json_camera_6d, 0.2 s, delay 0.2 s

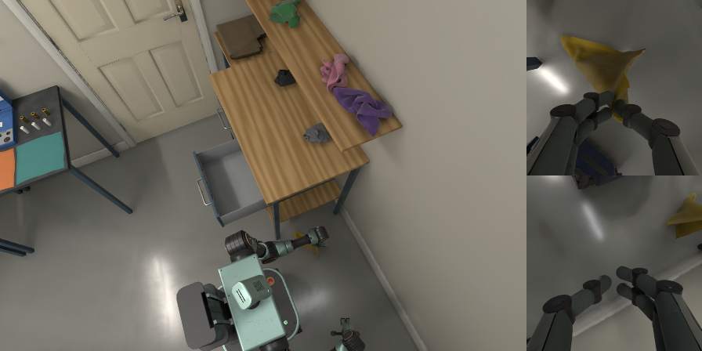R 406 752 1505, 10 19 98, -4 -98 20, 5, tips 0 -12 145, 12 11 146, -12 10 146. L 335 427 1877, 6 44 90, 93 29 -21, 0, tips 0 8 146, 12 -8 147, -12 -9 147. Base. Camera 2148, -6 -44 -90
{"right": {"position": [0.406, 0.752, 1.505], "rotation": [-0.994, 0.060, 0.088, -0.042, -0.980, 0.196], "gripper": 0.005, "thumb": [0.000, -0.012, 0.145], "index": [0.012, 0.011, 0.146], "middle": [-0.012, 0.010, 0.146]}, "left": {"position": [0.335, 0.427, 1.877], "rotation": [0.355, -0.849, 0.392, 0.933, 0.295, -0.207], "gripper": 0.000, "thumb": [0.000, 0.008, 0.146], "index": [0.012, -0.008, 0.147], "middle": [-0.012, -0.009, 0.147]}, "base": [0.000, 0.000, 0.000]}

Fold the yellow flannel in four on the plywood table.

{"right": {"position": [0.404, 0.735, 1.470], "rotation": [-0.994, 0.060, 0.088, -0.042, -0.980, 0.197], "gripper": 0.005, "thumb": [0.000, -0.012, 0.145], "index": [0.012, 0.011, 0.146], "middle": [-0.012, 0.009, 0.146]}, "left": {"position": [0.332, 0.411, 1.842], "rotation": [0.355, -0.849, 0.392, 0.933, 0.295, -0.207], "gripper": 0.000, "thumb": [0.000, -0.016, 0.132], "index": [0.012, 0.010, 0.138], "middle": [-0.012, 0.010, 0.138]}, "base": [0.000, 0.000, 0.000]}
